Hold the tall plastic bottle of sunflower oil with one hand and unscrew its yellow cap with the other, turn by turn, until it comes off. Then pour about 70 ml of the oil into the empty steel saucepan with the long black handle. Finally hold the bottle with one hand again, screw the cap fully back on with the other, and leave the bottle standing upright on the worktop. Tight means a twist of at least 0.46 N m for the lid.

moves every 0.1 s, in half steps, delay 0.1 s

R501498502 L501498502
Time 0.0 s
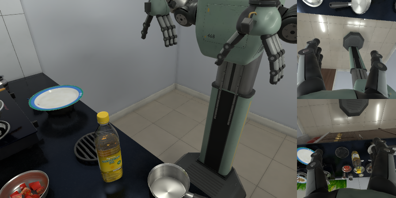C530 R508547449500600501570501429126t500425645i523574647m500574647r477574647e487470521 L565548372501600501429500570126t500576645i523426647m500426647r477426647e640466375

Lr500498499
Lr500490495
Lr500486493
Lr500480489
Lr500485491
Lr500487491
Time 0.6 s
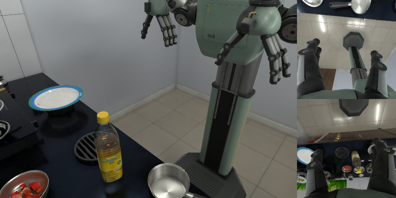C530 R508547449500600501570501429126t500425645i523574647m500574647r477574647e487470521 L565548371501600501429500570126t500576645i523426647m500426647r477409638e640466375

Lr500490492
hold
hold
Re508492502 Lr500499499
Re521480509
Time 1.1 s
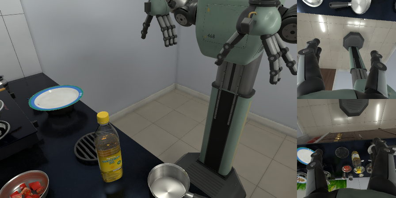C530 R508547449500600501570501429126t500425645i523574647m500574647r477574647e487470521 L565548371501600501429500570126t500576645i523426647m500426647r477397629e640466375

Re531472510
Re534470511 L504498503
Re532472512 L504498503500504500500t500499500i500502500m500502500
R496498500492504498500e512492525 L503500501500532500500t500495500i500505500m500505500
R487496498483510494500 L501500502500564500500t500492500i500508500m500508500
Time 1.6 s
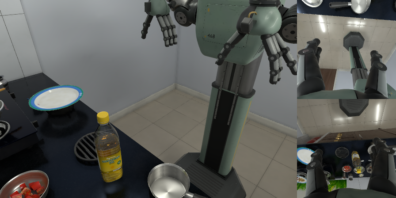C530 R508547449500600500570500429126t500425645i523574647m500574647r477574647e494464524 L565548372501600501432500573126t500575645i523427647m500427647r477398629e640466375

R475494496468518488500 L500498504500582500500t500490500i500510500m500510500e496506493
R467494493456524483500 L498498505498586501500t500490500i500510500m500510500
R461492492448528481500 L498498505500586500500t500491500i500511500m500511500
R463492491448530481500 L500498504500582500500t500493500i500511500m500511500
R463494491447530479500 L501498502500554500500t500494500i500511500m500511500
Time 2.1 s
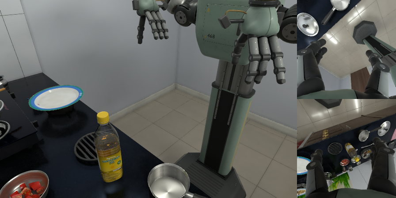C530 R500545446510593464552464422126t500425645i523574647m500574647r477574647e485479545 L565548372501600501501499600101t500561646i523442647m500442647r477398629e640466375

R465496490449528478500 L504498500t500494500i500511500m500511500
R461500492448526476500 L504498500500504500500t500493499i500511500m500511500
R458502494448524476500 Lt500492499i500510500m500510500
R455506497449522473500 L503500501t500491499i500505500m500505500
R453510498449522473500 Lt500491500i500504500m500504500
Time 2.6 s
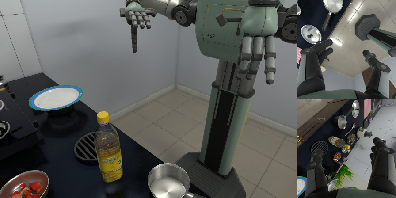C530 R489545442514562423521422441126t500425645i523574647m500574647r477574647e481516569 L565548372501600501518499598077t500552645i523458647m500458647r477398629e640465376

R452514499450522471500e551644547 Lt500490500
R451518497450520468500 Lt500499500i500504499m500504499
R449526494453516464500 Lt500486499i500514498m500514498r500504503
R448536488455514461500 Lt500501500i500501500m500501500r500499500
R441550480459514454500e519562494 Lt500498500i500497501m500497501r500499499
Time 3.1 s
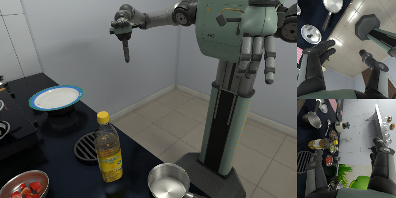C530 R475550440511518402485403480126t500425645i523574647m500574647r477574647e493551580 L565548372501600501518499598057t500542645i523467646m500467646r477399631e640465376

R439560476466510450500e504562477 Lt500499500i500495501m500495501
R440572469473508446500e496572459 Lt500499500i500497500m500497500
R447580463481504444500
R457592451491500441500
R465598441499494441500 Li500499500m500499500
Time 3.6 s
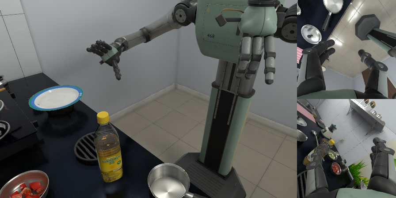C530 R459568431504489401439421506126t500425645i523574647m500574647r477574647e496570572 L565548372501600500518499598062t500541645i523462647m500462647r477398629e640465376

R474600437509490442500
R481600440517490443500
R489602442523488446500
R497606445528486448500
R503602448532484450500
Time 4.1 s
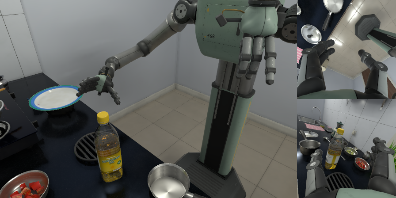C530 R453596414510498401408463491126t500425645i523574647m500574647r477574647e492587551 L565548372501600501518499598062t500541645i523461647m500461647r477398629e640465376

R508600452536484453500
R508576464529486466500
R505550477520490478500
R505524488511496487500
R504506498
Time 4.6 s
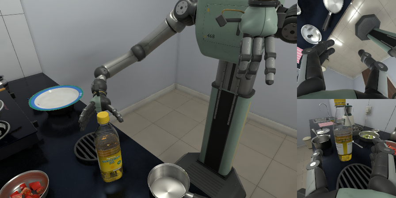C530 R455617404525516405403499474126t500425645i523574647m500574647r477574647e485587533 L565548372501600501518499598062t500541645i523461647m500461647r477398629e640465376

hold
hold
hold
hold
hold
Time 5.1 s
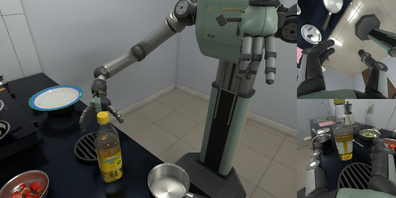C530 R455617404525517405403500475126t500425645i523574647m500574647r477574647e485587532 L565548372501600501518499598062t500541645i523461647m500461647r477398629e640465376

L504498500
hold
hold
hold
R508502489500498500500t500501500i500499500m500499500r500499500
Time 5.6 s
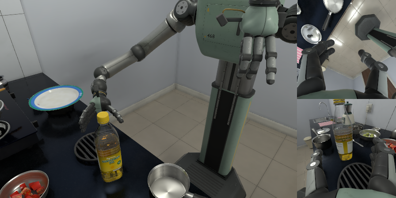C530 R455617404525517405403500475126t500425645i523574647m500574647r477574647e485587532 L565548372501600501518499598062t500541645i523461647m500461647r477398629e640465376

R514506476t500505500i500495500m500495500r500495500
R523514455501498502500t500508500i500492500m500492500r500492500
R529520441501496502500t500510500i500490500m500490500r500490500
R531518435t500510500i500490500m500490500r500490500
R527516437500498500500t500508502i500497501m500497501r500497501
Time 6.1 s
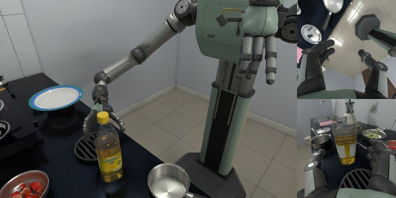C530 R460621394528517406404500472112t500434645i523564647m500564647r477564647e485589524 L565548372501600501518499598062t500541645i523461647m500461647r477398629e640465376

R524512441t500496500i500501500m500501500r500501500
R521506447t500497499i500499499m500499499r500499499
R518506454t500500498
R515504457t500504498i500497499m500497499r500497499e497494458
R511504466t500506500i500498500m500498500r500498500
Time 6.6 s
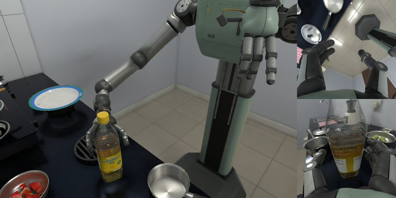C530 R465624378528517406404500471106t500435645i523560647m500560647r477560647e486591510 L565548372501600501518499598062t500541645i523461647m500461647r477398629e640465376

R506500478t500521502i500489502m500489502r500489502
Rt500500501i500500501m500500501r500500501
Rt500498500i500502500m500502500r500502500
Ri500505499m500505499r500505499
hold
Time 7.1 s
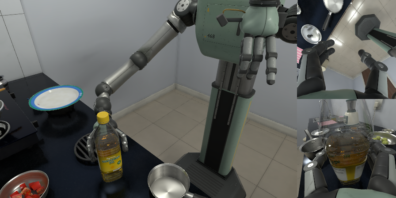C530 R467625374528517406404500471098t500442646i523558647m500558647r477558647e486590505 L565548371501600501518499598062t500541645i523461647m500461647r477398629e641465376

Rt500499499
hold
hold
L502498504
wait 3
Rt500504500i500497500m500497500r500497500
Rt500505500i500495500m500495500r500495500
hold
Rt500503500i500495500m500495500r500495500
Ri500495500m500495500r500495500
Rt500502500i500495500m500495500r500495500
Rt500503500i500495500m500495500r500495500
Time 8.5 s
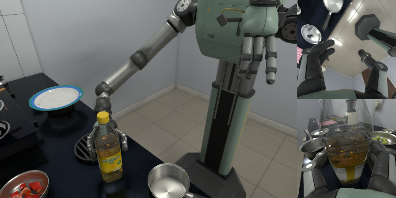C530 R467625374528517406404500471089t500444645i523551647m500551647r477551647e486590505 L565548372501600501518499598062t500541645i523461647m500461647r477398629e640465376

Rt500503500i500495500m500495500r500495500
Rt500504500i500495500m500495500r500495500
Rt500504500i500495500m500495500r500495500
Rt500504500i500495500m500495500r500499500
Rt500504500i500495500m500501500r500501500
Rt500505500i500501500m500501500r500501500
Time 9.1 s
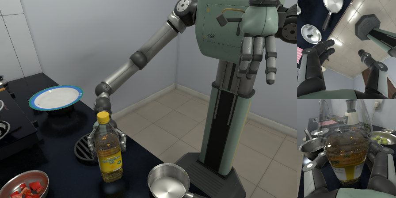C530 R466625374528517406404500471078t500449645i523545647m500545647r477546647e486590505 L565548372501600501518499598062t500541645i523461647m500461647r477398629e640465376

Rt500505500i500501500
hold
Rt500499500
Rt500515499i500491500m500491500r500491500
Rt500531495i500482499m500482499r500482499
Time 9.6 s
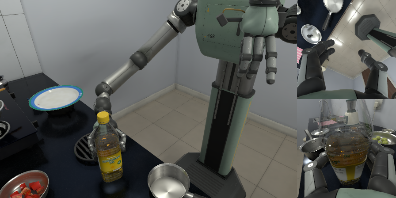C530 R467625374528517406404500471076t500452645i523546647m500547647r477548647e486590505 L565548372501600501518499598062t500541645i523461647m500461647r477398629e641465376

Rt500543488i500475497m500475497r500476497
Rm500477497r500477497
Rt500543486i500474495m500474496r500475496
Rr500475496
hold
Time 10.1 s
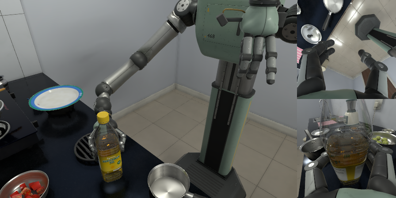C530 R467625374528517406404500471068t500457645i523543647m500543647r477544646e486590505 L565548372501600501518499598062t500541645i523461647m500461647r477398629e641465376

hold
R502486504 L487502505
R505474504 L467506511
R511450503498502501500 L439510518500498500500
R525438504498508501500 L417514523
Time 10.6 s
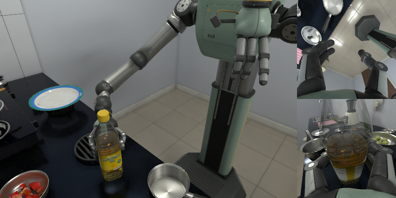C530 R467622375528518406404500472068t500457645i523542646m500543647r477544646e486590506 L560549373501600501517499598062t500541645i523461647m500461647r477398629e637465376

R556452515498518501500 L406516524498498501500
R583474523499528498500 L406516524499498503500
R599484526499532498500 L407516526499498503500
R598484524498532501500 L408516523
R597488522498530501500e581546540 L405518523499498503500
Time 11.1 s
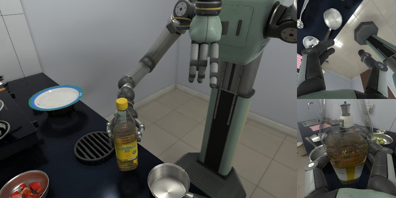C530 R484614379507518402400500493068t500457645i523542646m500543647r477544646e498601522 L534553378501600500515500599062t500541645i523461647m500461647r477398629e612465379

R589492520497528499500e580540529 L404518521
R568492515499522498500 L404518521
R543492513500514500500 L409518521499498503500
R520492507 L419526519
R510496501500502500500 L436534517
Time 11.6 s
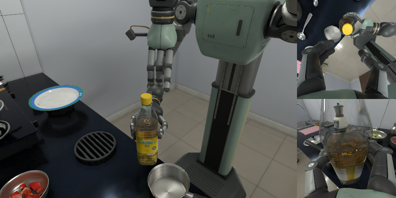C530 R500614384486518403401500514068t500457645i523542646m500543647r477544646e517611530 L508559383500600500514500599062t500541645i523461647m500461647r477398629e587472388

L465534510
L490528503
R505494502 L504514500
L509502500
hold
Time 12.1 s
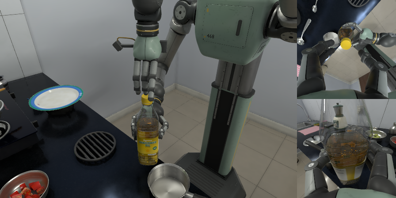C530 R501613384486518403401500514068t500457645i523542646m500543647r477544646e518611530 L500566385500600500514500599062t500541645i523461647m500461647r477398629e577478391

hold
L503506501500502500500t500498500i500502500m500502500
L506514499500504500500t500495500i500505500m500505500
L511526499500510500500
L512534498500514500500t500495500i500504500m500504500
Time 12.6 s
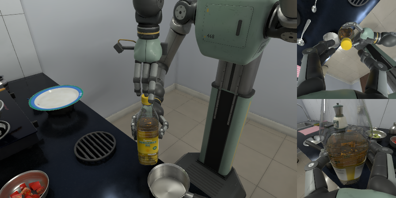C530 R500613384486518403401500514068t500457645i523542646m500543647r477544646e518611530 L501568384500600500516500599057t500539645i523464647m500464647r477398629e578478390

L511536499500514500500t500491499i500507499m500507499r500502502
L506532499498514501500t500499500i500501500m500501500r500499500
L504524500498510501500t500499500
L505514502500506500500
L504506503t500501500i500499500m500499500
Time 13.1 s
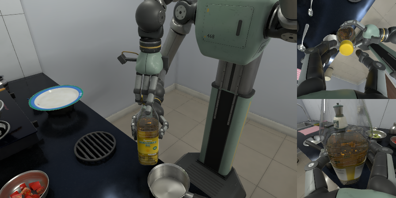C530 R501613384486518403401500514068t500457645i523542646m500543647r477544646e518611530 L502577384500600499527501596049t500534645i523467647m500467647r477398629e577481387

hold
hold
hold
hold
L504496500
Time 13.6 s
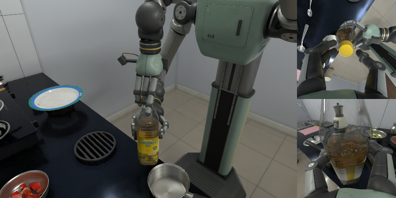C530 R501613384486518403401500514068t500457645i523542646m500543647r477544646e518611530 L502578384500600499528500596050t500535645i523467647m500467647r477399630e577482387

hold
hold
L505498502
hold
hold
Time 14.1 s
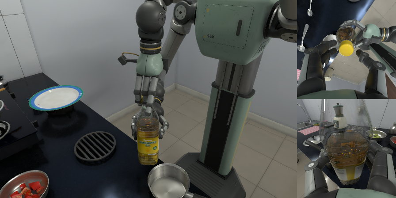C530 R501613384486518403401500514068t500457645i523542646m500543647r477544646e518611530 L502577384500600499528501596050t500535645i523467647m500467647r477399630e577481387

Lt500498500i500502500m500502500
Lt500495500i500505500m500505500
hold
Lt500495500i500505500m500505500
Lt500495500i500505500m500505500
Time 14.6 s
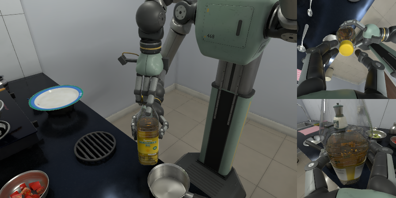C530 R501613384486518403401500514068t500457645i523542646m500543647r477544646e518611530 L502577384500600499528501596043t500531645i523471647m500471647r477399630e577481387

Lt500495500i500505500m500505500
Lt500495500i500505500m500505500
Lt500495500i500505500m500505500
Lt500495500i500505500m500505500
Lt500495500i500505500m500502500
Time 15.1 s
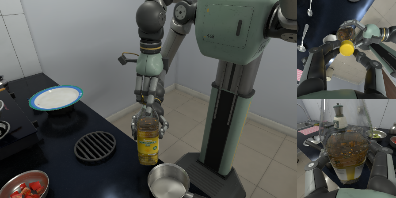C530 R501613384486518403401500514068t500457645i523542646m500543647r477544646e518611530 L502577384500600499528501596030t500525645i523478647m500477647r477399630e577481387

Lt500499500i500501500r500499499
Lt500485494i500511496m500512496r500501500
Lt500471486i500523490m500524490r500503503
Lt500462478i500531485m500532485r500506505
Li500529486m500530486r500506505
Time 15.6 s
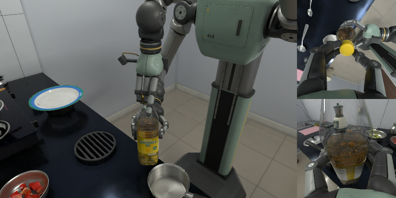C530 R501613384486517403401500514068t500457645i523542646m500543647r477544646e518611530 L502577384500600499528501596024t500522644i523480646m500479646r477402633e577481387

Li500530486r500507505
Lt500465480
Lr500504503
hold
L504496503500496500500
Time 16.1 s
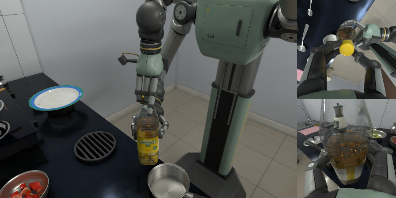C530 R501613384486518403401501514068t500457645i523542646m500543647r477544646e518611530 L502577384500600499528501596023t500520643i523480646m500480646r477412641e577481387

L505496504500474500500
L506496506500450500500
L506496506501436502500
L503496505501430502500
L502496508501416502500
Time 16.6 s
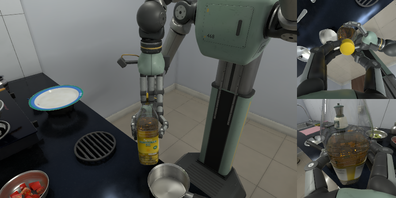C530 R501613384487518402401501513068t500457644i523543646m500543647r477544646e518611530 L503577385500600499492501600018t500519643i523480646m500483645r477411640e577483385

L499496510501400502500i500532485m500523490
L497494511503394501500t500471483i500534483m500514494
L496494509501394502500t500473484i500533485m500514494e488514502
L493494508501396502500t500479488i500528487m500515494e489506509
L490494508502394504500m500519491e488502511
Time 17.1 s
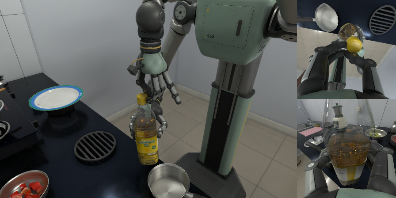C530 R499613384486518403401504514068t500458644i523544646m500544647r477544646e518611530 L502578386501600499416501554000t500501636i523495642m500492642r477411640e576488382

Rt500540488i500471495m500473495r500474496 L489494506500394504500t500483490i500518491m500523489e488502511
L490494503499396503500i500517491m500526487e486506512
L489494501501396502500t500485491m500527486e486506512
L491496500501396502500t500485490m500529485e486506512
L490496499501398502500i500511494e488504511
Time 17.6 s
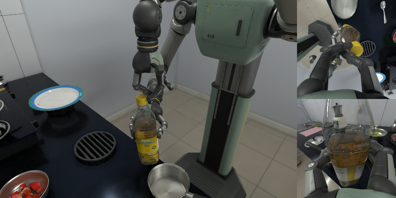C530 R500614384486518403401505515068t500458644i523544647m500544647r477544646e518611530 L500577387500600499408500460000t500495635i523506638m500488645r477411640e574489384

L492498498501398502500t500485489m500531484e488504511
L494496494499396503500e489506509
L496498493499396503500t500485490m500532484e489508506
L498500492501396502500t500485489i500503499m500533483e489508506
L500500491501396502500t500484489e491506505
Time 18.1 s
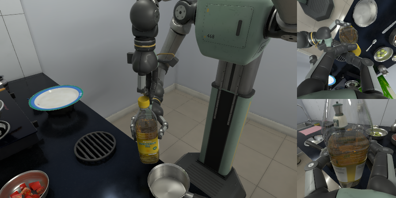C530 R500614384487519403401503514068t500458644i523544647m500544647r477544646e518611530 L498576386500600499481499402000t500494636i523515633m500488646r477411640e573489385

L503500489500396500500m500534482e495506503
L506500490500394500500t500483488i500502500e496506500
L507502492501414502500t500483487e496506497
Ri500474495m500475496r500476497 L506502494501456502500m500535481
L505502497500488500500t500482487i500501499m500536481
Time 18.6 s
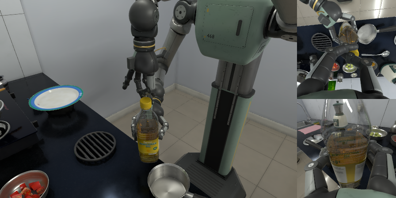C530 R501614384487520403401501514068t500457644i523543647m500543646r477543646e518611530 L498576384500600499561500421000t500494637i523517634m500487647r477411640e573489385

Li500501499
Lt500485489i500499501m500534483r500503502
R504494503500500500500 L504498503500500500500t500490492i500496504m500529486r500505503
Lt500495495i500492506m500525489r500507504
Lt500500499i500490507m500520493r500506503
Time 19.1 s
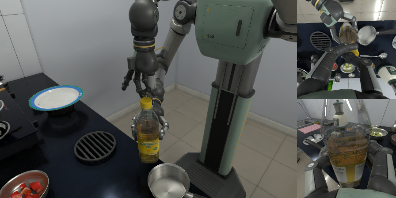C530 R501615383487521403401501514068t500457644i523543647m500543646r477543646e518611530 L498576384500600499563500423000t500494637i523516635m500488648r477414642e573489385

Lt500504501i500488507m500514496r500506503
R501492502 Lt500509504i500487507m500508499r500506503
L506498499t500512504i500488505m500504499r500503501
L506490499t500521506i500481505m500493501r500494496
L506480499t500535505i500469503m500477500r500481488
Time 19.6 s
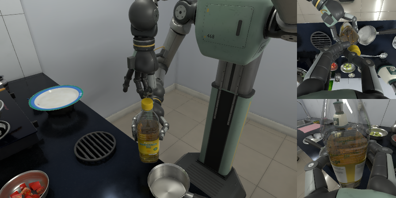C530 R501615383487521403401500513068t500457644i523543647m500543646r477543646e518611530 L498576384500600500563500422000t500501639i523499645m500490649r477423646e573489385

L505470497t500540504i500469502m500470500r500482489e502484515
L507470496500506500500t500538502i500473500m500475499r500487491e502480517
L510476497500526500500t500521500i500484499m500486498r500490492
L512486498500550500500t500508500r500492494
L513490495500578500500m500499499
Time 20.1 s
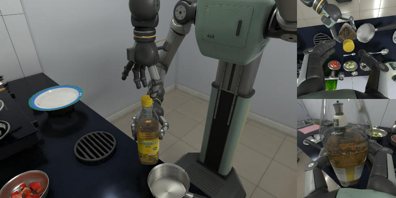C530 R501614384487520403401500514068t500457645i523542647m500543646r477543647e518611530 L499569384500600500553500415064t500542644i523463647m500460648r477401633e574485388

L511492494497600499500t500499501
L509494495497608499500
L509494500499608498500
L509492500500610500500t500499500r500498498
L508494498500608500500t500499500m500501499e503488510
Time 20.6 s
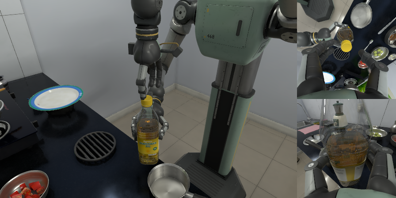C530 R501614384487520403401501514068t500457645i523542647m500543646r477543647e518611530 L500568382500600499463500407065t500542645i523461647m500460647r477399631e577478391

L506496499500610500500e499498503
L504498500500608500500e496504500
L504498500500610500500e496504500
L504498500500610500500e496502502
L504498503498610501500e496502502
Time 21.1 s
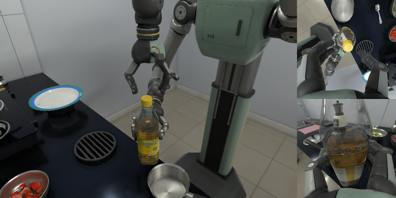C530 R501614383487520403401501514068t500457645i523542647m500543646r477543647e518611530 L500568382500600500401500483063t500542645i523461647m500461646r477399631e578476392

L504498503498610501500e494504501
L504496503500608500500e494504501
L505498502500608500500e496506500
L505498502498610501500e496504502
L503498501498610501500e494504501
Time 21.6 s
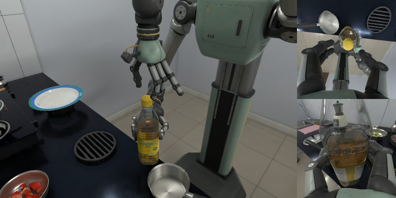C530 R501615384487520403401501514068t500457645i523542647m500543646r477543647e518611530 L501568382500600500434500575063t500542645i523461647m500461646r477399631e578476393

L503498501498608501500e493502504
L505498502499596498500
L505498502500554500500
hold
L504498500500502500500
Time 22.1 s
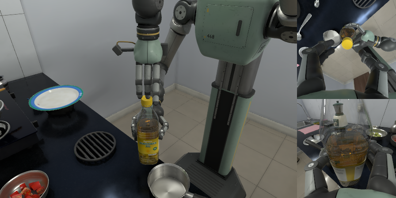C530 R501614384487520403401501514068t500457645i523542647m500543646r477543647e518611530 L501568382500600500503500600063t500542645i523461647m500461646r477399631e578475394

hold
hold
L504502503500504500500t500498500i500502500m500502500r500498498
L504510503503512501500t500495500i500505500m500505500
L505520502503522501500
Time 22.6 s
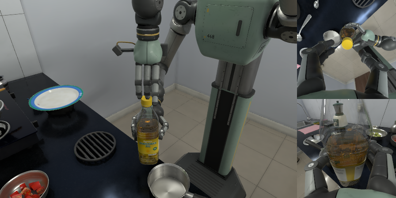C530 R501614384486520403401501514068t500457645i523542647m500543646r477543647e518611530 L500568382500600500506500600062t500541645i523462647m500461646r477399631e578475394

L504526500504530500500t500495500i500504500m500505500
L503532501504534500500t500496500i500503500r500498498
L504532503504532500500t500486498i500511498m500510498r500501500
L504522503502524499500t500498500i500501500m500501500r500498498
L505514502502516499500r500496496
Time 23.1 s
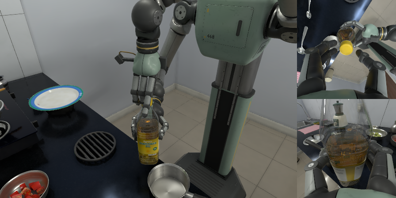C530 R501614383486520403401501514068t500457645i523542647m500543646r477543647e518611530 L501576382501600504533496594044t500532644i523471646m500470646r477402633e576478393

L505506502r500496496
L505500502501502502500r500496496
hold
hold
L503498501t500499500i500502500m500502500
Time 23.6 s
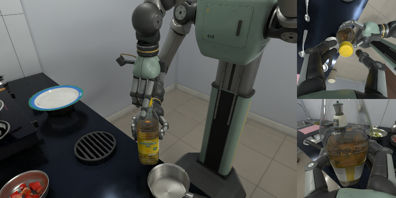C530 R501614384487520403401501514068t500457645i523542647m500543646r477543647e518611530 L501578382501600505538495592049t500534645i523467647m500468646r477402633e576478392

Lt500495500i500505500m500505500
hold
Li500505500m500505500
Lt500495500i500505500m500505500
Lt500495500i500505500m500505500
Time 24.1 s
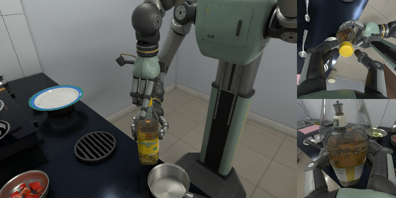C530 R501614384486520403401501514068t500457645i523542647m500543646r477543647e518611530 L501578382501600505538495592039t500530645i523473647m500473646r477402633e576478392

Li500505500m500505500
Lt500496500i500505500m500505500
Lt500496500i500505500m500499500
Lt500501500i500505500m500499500
Lt500501500i500505500
